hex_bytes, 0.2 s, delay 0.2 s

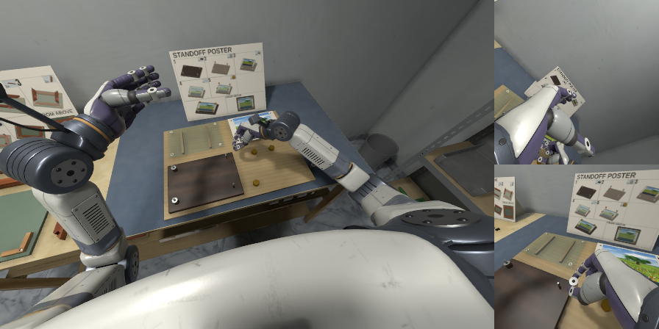R -44 492 423, -57 79 -22, -36 0 93, 6, tips 16 31 124, 16 59 126, 6 45 63, -10 43 56, -22 41 51. L -185 185 329, 83 -7 55, 55 -10 -83, 96, tips 15 12 123, 21 -106 124, 4 -106 125, -13 -107 122, -28 -104 102. Base. Head -15 56. Camera 583, 0 83 56, 100 0 0

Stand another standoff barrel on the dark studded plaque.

81880881B800800800FFF800800800800800800800800800800800800800800800800800800800800800000800800800800800800800800800800800800800800800800800800800800
